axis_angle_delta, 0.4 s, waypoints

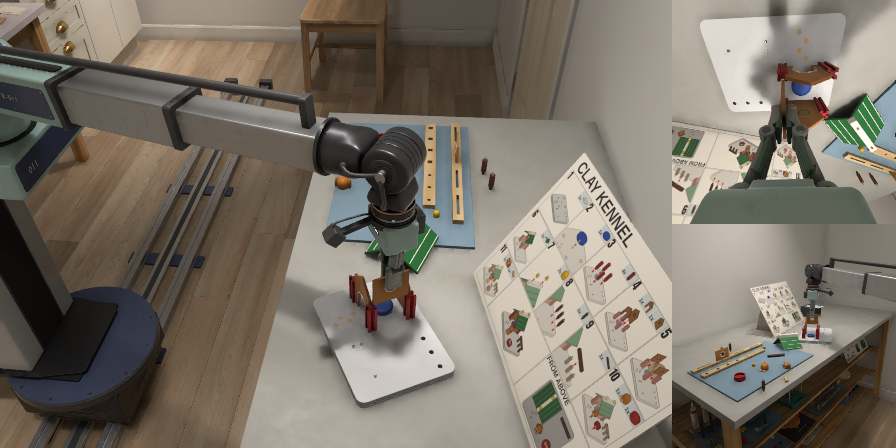R 917 -343 128, 0 0 -100, -46 89 0, 4. Camera 936 -1012 826, -12 74 -66, 99 12 -4

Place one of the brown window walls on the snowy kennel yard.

position: 0.0 0.0 -0.5; rotation: 0.18 -0.34 0.93 0.1; gripper: 0.0
